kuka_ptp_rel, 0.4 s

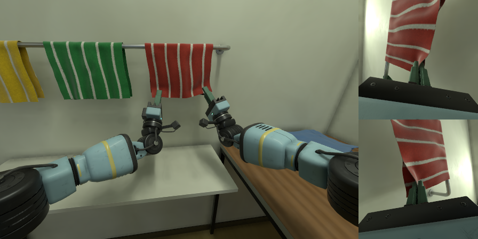R joints 128 15 -109 46 -77 -52 76, 825 -108 311, 64 39 66, -69 -8 72, 2. L joints 121 13 -93 58 -60 -59 35, 803 79 301, 73 -10 68, 69 8 -72, 2. Torso joints 278. Base. Head 0 22. Camera 246 0 416, 93 0 -37, 0 -100 0

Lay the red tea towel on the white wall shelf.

R: PTP_REL {A1 2.84, A2 8.92, A3 3.27, A4 21.29, A5 13.87, A6 1.05, A7 -18.87}
R: GRIP(0.0)
L: PTP_REL {A1 1.86, A2 6.78, A3 1.23, A4 16.59, A5 9.78, A6 -1.19, A7 -11.61}
L: GRIP(0.0)
